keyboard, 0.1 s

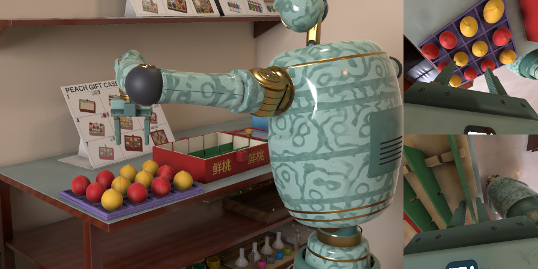R 391 488 1940, 0 100 0, 70 0 -71, 24. L -194 364 1506, 0 100 1, 100 0 0, 68. Base. Camera 523, 0 22 97, 100 0 0

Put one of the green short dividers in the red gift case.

R> x24
